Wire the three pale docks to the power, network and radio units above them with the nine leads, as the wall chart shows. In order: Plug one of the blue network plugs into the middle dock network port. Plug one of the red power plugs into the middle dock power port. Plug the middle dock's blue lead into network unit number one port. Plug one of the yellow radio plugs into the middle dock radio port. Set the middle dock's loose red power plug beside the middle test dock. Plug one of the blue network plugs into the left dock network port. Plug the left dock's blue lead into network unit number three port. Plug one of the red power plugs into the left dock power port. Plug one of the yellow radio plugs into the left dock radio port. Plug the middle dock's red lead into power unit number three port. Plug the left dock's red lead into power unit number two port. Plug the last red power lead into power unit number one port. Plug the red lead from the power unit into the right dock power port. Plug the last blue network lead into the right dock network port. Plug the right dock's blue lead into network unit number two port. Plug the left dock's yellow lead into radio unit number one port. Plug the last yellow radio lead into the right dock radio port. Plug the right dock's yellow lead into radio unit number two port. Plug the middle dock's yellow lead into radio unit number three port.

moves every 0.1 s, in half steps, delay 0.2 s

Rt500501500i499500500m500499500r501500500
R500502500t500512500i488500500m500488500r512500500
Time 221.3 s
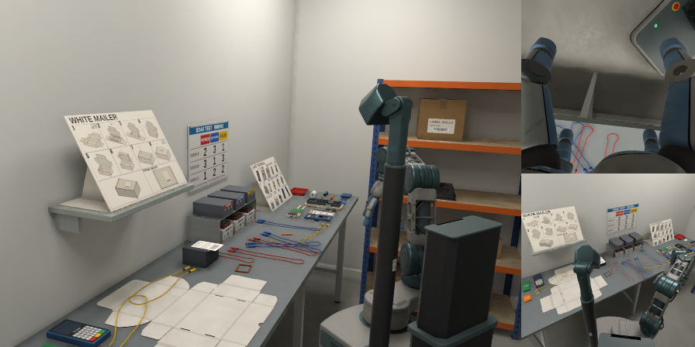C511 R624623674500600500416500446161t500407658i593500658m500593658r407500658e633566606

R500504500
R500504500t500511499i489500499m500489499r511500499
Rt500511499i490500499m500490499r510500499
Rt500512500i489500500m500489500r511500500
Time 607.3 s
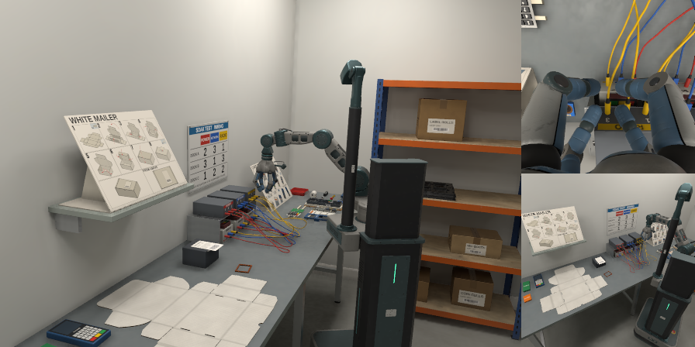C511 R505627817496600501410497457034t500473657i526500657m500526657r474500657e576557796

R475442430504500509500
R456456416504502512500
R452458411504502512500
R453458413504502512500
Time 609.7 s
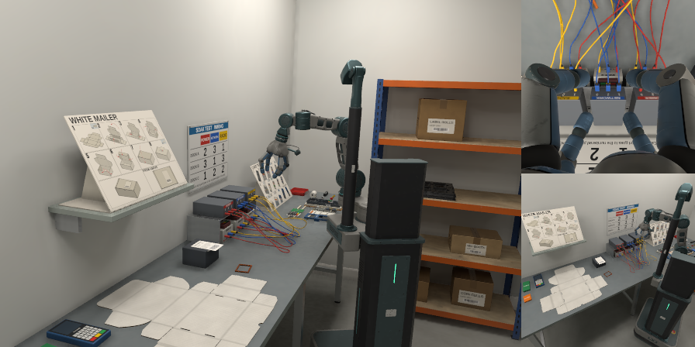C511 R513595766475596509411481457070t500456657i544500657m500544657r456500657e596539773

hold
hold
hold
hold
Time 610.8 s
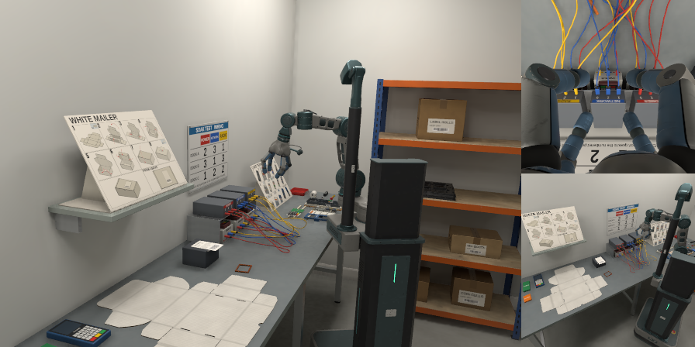C511 R514595766476597509411482458070t500456657i544500657m500544657r456500657e598539773

done
